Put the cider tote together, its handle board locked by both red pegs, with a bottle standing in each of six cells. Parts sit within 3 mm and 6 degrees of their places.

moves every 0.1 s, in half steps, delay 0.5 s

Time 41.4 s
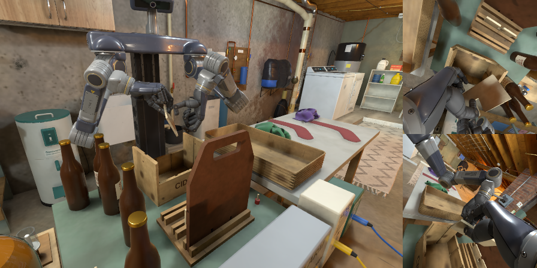C522 R473546420548587511585451517001t515537624i524552625m506553625r490543555l478542551e388576430 L484554411413544477457410490026t517481607i516424608m506457574r490459565l478461559e545548479

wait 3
L507494508494508496500e515484505
L518490513490516491500e528472511
L525486516487522488500e528472511
L529486519484528485500e529468515
L529484519483530483500e532462518
R499500503 L529484519483528483500e529468519
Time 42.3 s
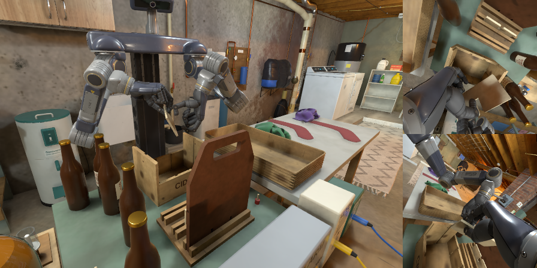C522 R473546419548587511585451517001t515537624i524552625m506553625r490543555l478542551e388576430 L484554411413544478457410491026t516481607i516424608m506457574r490459566l478461559e546547479

R501506504497496503500 L529484521484528485500e522480518
R504510505496492506500 L527484522484528485500e526474522
R507516506495488508500 L527484520484528485500e529464526
R507522508491486510500 L529484519483528483500e524470525
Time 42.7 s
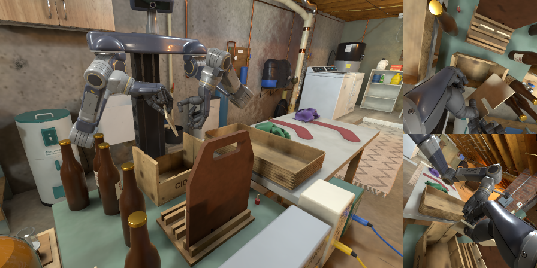C522 R473546419548587511585451517001t515537624i524552625m506553625r490543555l478542551e388576431 L489551415415551488448415509026t516481607i516424608m506457574r490459566l478461559e553540483

R507524508490486512500e497484482 L529484521483528483500e519484523
R507524508490486512500e498482477 L527484522484530485500e515490522
R507524508490484512500 L527484522484530485500
R508526510492484514500 L527484522484528485500
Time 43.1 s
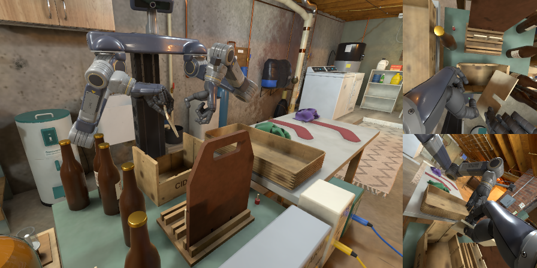C522 R474549420544589511586455523001t515537624i524552625m506553625r490543555l478542551e388575428 L497548420421562500442426534026t516481607i516424608m506457574r490459566l478461559e559533487

R508526510492484514500 L527484522484528485500
R508524510490484512500 L527484522483528483500
R507524508490484512500 L527484522481528484500
R507526508490484512500 L525484521482528485500
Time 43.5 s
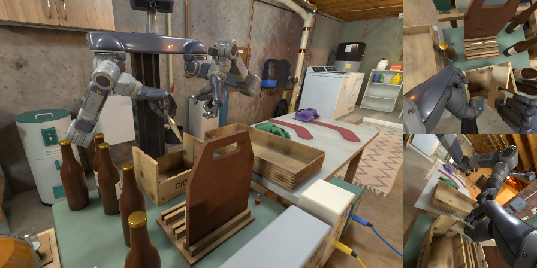C522 R475554421536593509587464534001t515537624i524552625m506553625r490543555l478542551e389572424 L503546424429570508444437554026t516481607i516424608m506457574r490459566l478461559e562530493

R508526510490484512500 L526484522484528485500
R508526510490484512500 L526484522483528483500
R507526508492484512500 L526484522483528483500e510496533
R507530508492484512500 L526486522484528485500
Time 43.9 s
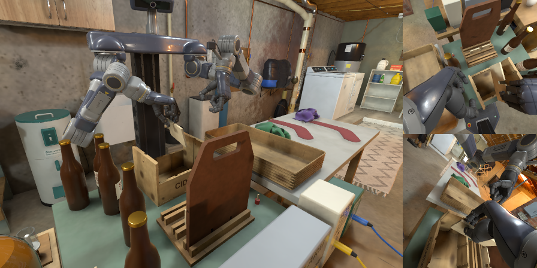C522 R477560423525597506585475547001t515537624i524552625m506553625r490543555l478542551e391569420 L510543428441580512450452572026t516481607i516424608m506457574r490459566l478461559e565529499

R505536507493490509500 L526486522484528485500
R502542506496494506500 L527486522484528485500
R500538504497496503500 L526484522484530485500
R499526503 L526484522483530483500
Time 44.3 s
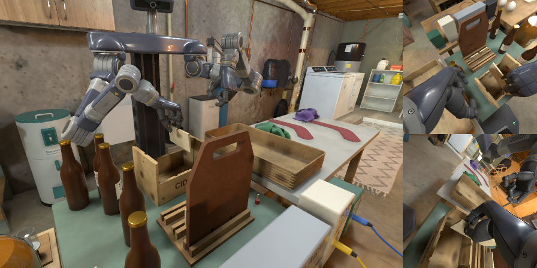C522 R478566424515599501580487559001t515537624i524552625m506553625r490543555l478542551e394567416 L516540433454588512463468587026t516481607i516424608m506457574r490459566l478461559e567529506

R498512501 L526486522483528483500
L524488523485526484500
L518490519489520487500
L513492512491516493500
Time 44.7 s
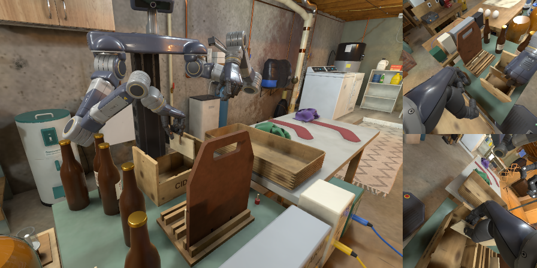C522 R479575425508600498576495565001t515537624i524552625m506553625r490543555l478542551e395568417 L523537437467594509480483597026t516481607i516424608m506457574r490459566l478461559e568531513

Rt503519493i496490496 L507494508
L501498504499502498500
hold
hold
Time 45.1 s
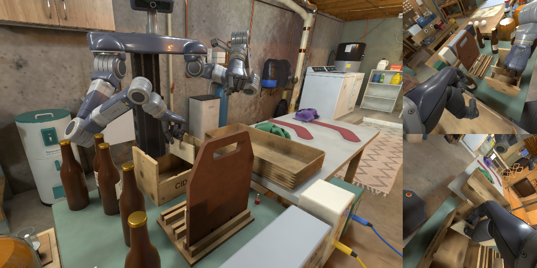C522 R479577425508600498576495565001t515537624i524552625m506553625r490543555l478542551e395569418 L529534442480598503499497600026t516481607i516424608m506457574r490459566l478461559e568534519

R499500503 L496498501
hold
hold
hold
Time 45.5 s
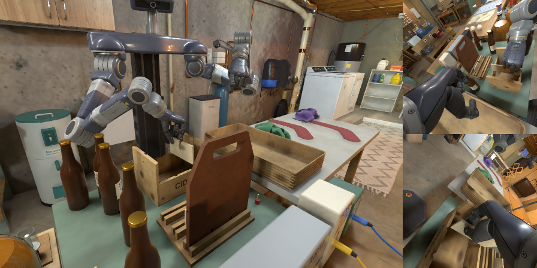C522 R479577425508600498576495565001t515537624i522553626m506553625r490543555l478542551e395569418 L531534443483599501505500600026t516481607i516424608m506457574r490459566l478461559e568535520

hold
hold
R497498499 L496498501
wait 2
R498500501
hold
L498500501
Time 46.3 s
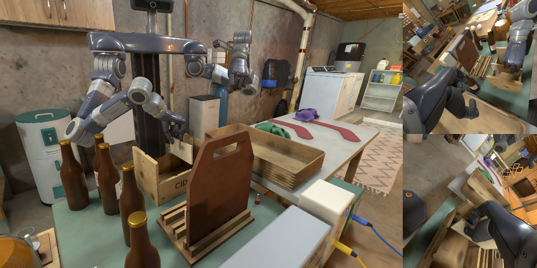C522 R479577425508600498576495565001t516537624i522553626m506553625r490543555l478542551e395569418 L531533443483599501504499600026t516481607i516424608m506457574r490459566l478461559e568534520

R496502501502494499500t502518493i499489495m500492496
R494504500504490499500
R494504500504490499500
R496504501503494501500
R499504503
R498506501
